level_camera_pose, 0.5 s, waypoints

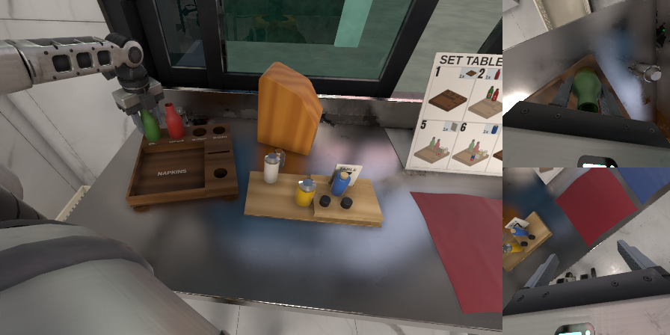R 383 215 63, 23 90 37, 85 0 -53, 110. L -298 390 537, -8 100 6, 62 0 79, 46. Base. Head 32 47. Camera 470, 0 73 68, 100 0 0
R596554266523590537585500447110 L425598384492600506562500579046 B500500500 E500500

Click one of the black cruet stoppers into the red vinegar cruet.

L425594384492600506562500579061 E499500
